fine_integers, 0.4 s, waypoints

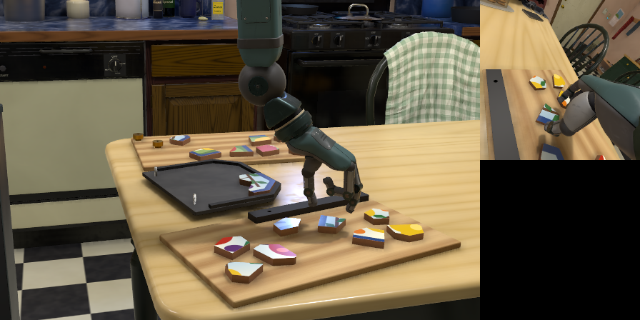R 576 -88 804, 7 15 -99, 91 -41 0, 32, tips 15 15 125, 15 79 125, 6 44 75. Base. Camera 409 -1138 1198, 1 96 -29, 100 0 2
57643,-8783,80406,-25592,-16523,-2070,3170,1515,1461,12455,1530,7904,12538,605,4358,7459,0,0,0

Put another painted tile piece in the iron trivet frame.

57617,-8876,77909,-25587,-16542,-2081,3157,1507,1449,12453,1533,7927,12540,628,4362,7496,0,0,4
